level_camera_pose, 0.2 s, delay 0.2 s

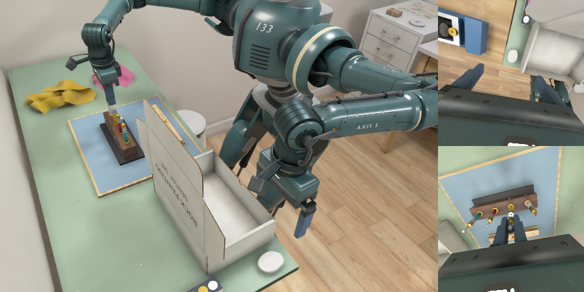R -324 639 916, 0 100 0, -49 0 87, 12. L 128 552 431, 0 100 0, -52 0 85, 110. Base. Camera 801, 1 67 74, 100 -2 0
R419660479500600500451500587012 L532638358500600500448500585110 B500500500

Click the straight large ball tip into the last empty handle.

R419662479499600500451500587000
